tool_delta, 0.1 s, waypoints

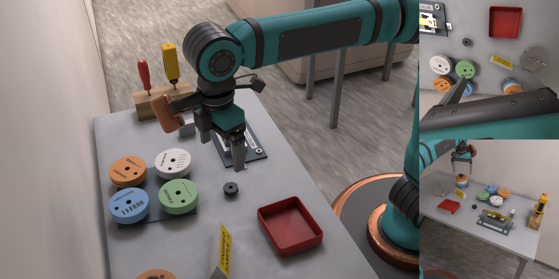R -27 579 665, 0 100 0, 57 0 -82, 104. Camera 1672, -6 63 77, 100 9 0

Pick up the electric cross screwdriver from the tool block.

R528428491500500500496
